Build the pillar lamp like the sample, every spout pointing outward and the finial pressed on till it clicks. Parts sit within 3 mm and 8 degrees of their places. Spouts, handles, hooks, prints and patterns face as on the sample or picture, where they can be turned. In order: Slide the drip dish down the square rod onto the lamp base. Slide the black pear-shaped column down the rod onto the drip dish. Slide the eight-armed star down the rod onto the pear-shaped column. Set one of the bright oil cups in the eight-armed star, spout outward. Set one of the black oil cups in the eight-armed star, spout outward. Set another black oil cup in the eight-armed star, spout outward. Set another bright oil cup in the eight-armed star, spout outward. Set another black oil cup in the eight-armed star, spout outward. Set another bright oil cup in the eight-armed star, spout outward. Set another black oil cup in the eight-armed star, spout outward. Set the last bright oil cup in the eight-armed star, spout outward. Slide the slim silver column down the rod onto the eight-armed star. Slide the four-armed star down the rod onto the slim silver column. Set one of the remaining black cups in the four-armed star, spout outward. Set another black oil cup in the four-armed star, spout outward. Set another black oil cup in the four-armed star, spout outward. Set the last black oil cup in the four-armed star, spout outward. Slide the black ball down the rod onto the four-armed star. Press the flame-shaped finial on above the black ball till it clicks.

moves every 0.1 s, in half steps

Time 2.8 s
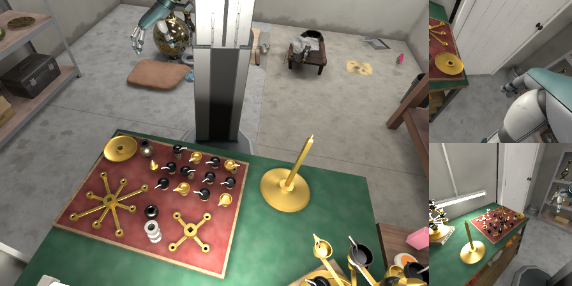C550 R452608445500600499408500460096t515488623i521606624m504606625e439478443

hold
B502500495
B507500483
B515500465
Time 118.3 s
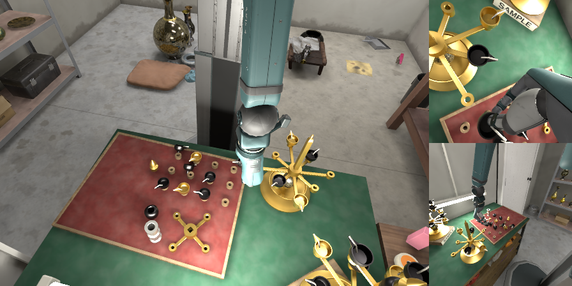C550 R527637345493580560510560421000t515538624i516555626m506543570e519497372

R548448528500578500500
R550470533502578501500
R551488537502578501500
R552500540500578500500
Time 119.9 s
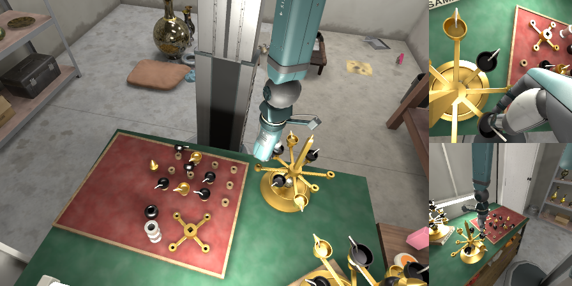C550 R548638358545580540440560447000t515538624i516555626m506543570e532493375

R500514500500500500500
R502514501500502500500
R501512503500504500500
hold
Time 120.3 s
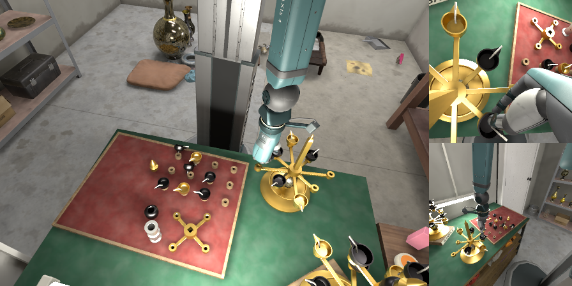C550 R548641358545580540440560447000t515538624i516554626m506543570e532496375

hold
hold
R500500500t500501500i500498500
Rt500499500i500499500
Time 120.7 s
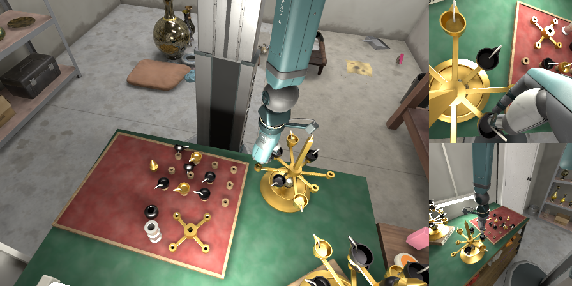C550 R548641358545580539440560448000t515538625i516555626m506543570e532496375

Rt500498500i500502500
Rt500496500i499504500
Rt500495500i499507500m500500501
Rt500495500m500500502
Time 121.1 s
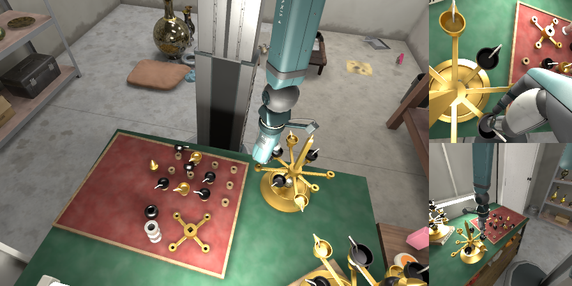C550 R548641358545580539440560448001t515534625i516558626m506543570e533496375

Rt500498500m500500502
Ri500501500m500500502
Rm500500502
Rm500500502
R500492500
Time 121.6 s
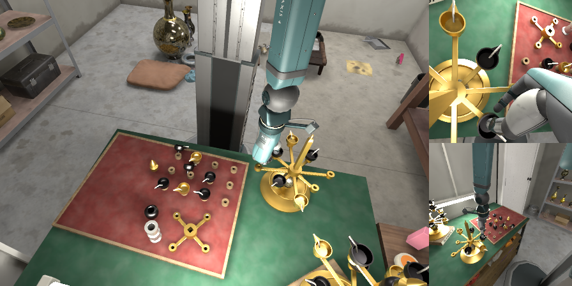C550 R548641358545580539440560448005t515532625i516561626m506543573e532496375

R500476500
R493460496500496500500
R480450490500490500500
R451454476500474500500
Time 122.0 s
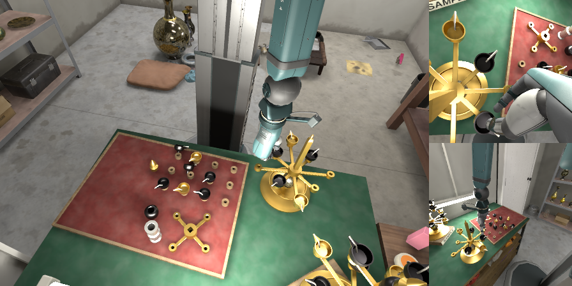C550 R547636357545580540440560447005t515532625i516561626m506543574e531490375

R415472458500454500500
R391496448500438500500
R380518447500432500500
R380534454500432500500
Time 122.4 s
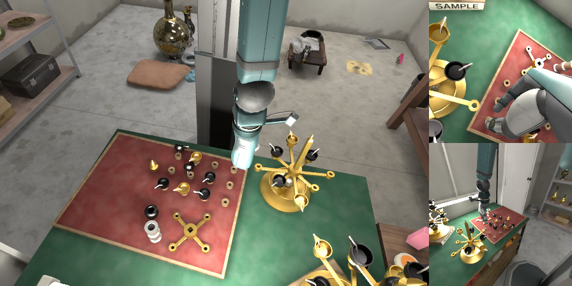C550 R526632348526580554466560428005t515532625i516561626m506543574e515490372

R384542457500432500500
R386548462500432500500
R385554465500432500500
R391558472500436500500
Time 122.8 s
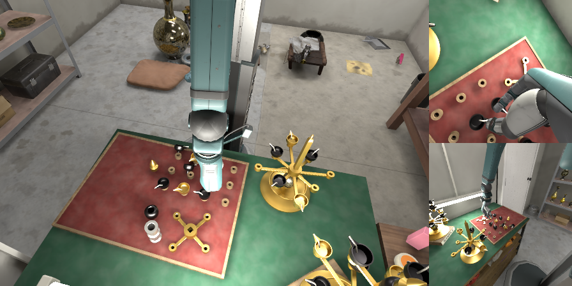C550 R501642340498579561502561421005t515532625i516561626m506543574e500504370

R405558476498442499500
R430552484498456499500
R457542490498472499500
R480528496
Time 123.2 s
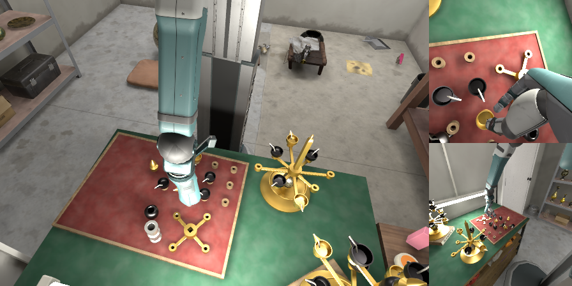C550 R485653336480579557527561425005t515532625i516561626m506543574e492519373

R494512498498496499500
hold
hold
R500500500500500500500
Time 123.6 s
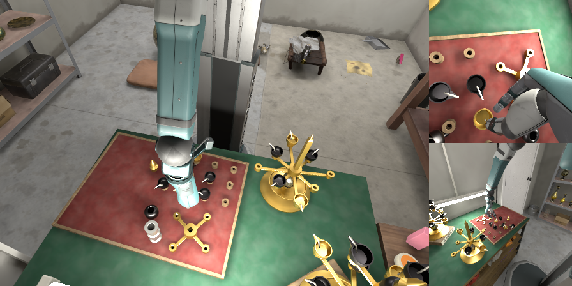C550 R484654336478580556529560426005t515532625i516561626m506543574e492521374

hold
hold
R500512500
R499526502
R499538504
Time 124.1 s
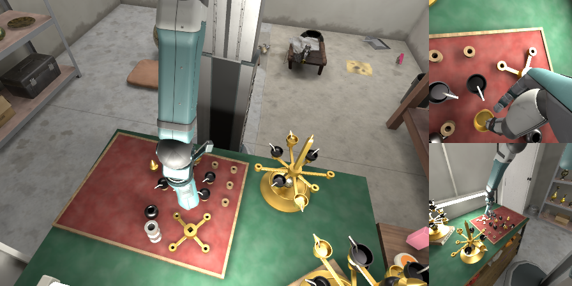C550 R484658336478580556529560426005t515532625i516561626m506543574e492524374

R499538504
R498536506
R498530506
R499518504
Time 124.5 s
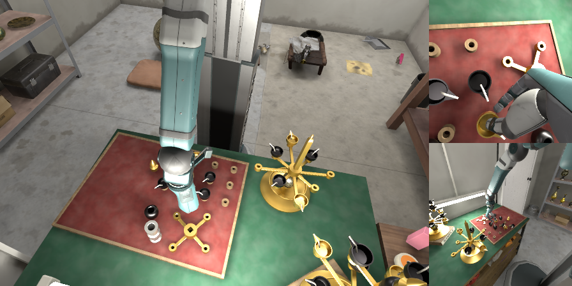C550 R484664337479580557529560426005t515532625i516561626m506543574e492532377

hold
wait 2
Rt500506500i500494500
hold
Rt500506500i501493500
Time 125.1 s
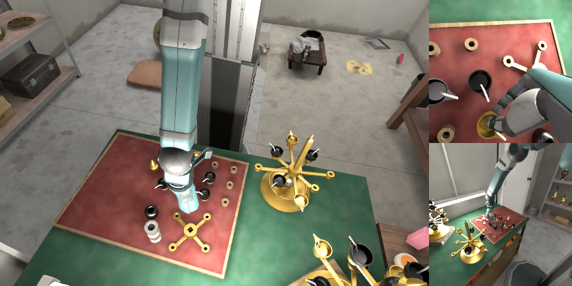C550 R484665337478580556529560426001t515535625i516558626m506543574e492533378

Rt500506499i501493499
Rt500502499i500497499
Rt501504498i501495498m500500499
Rm500500497
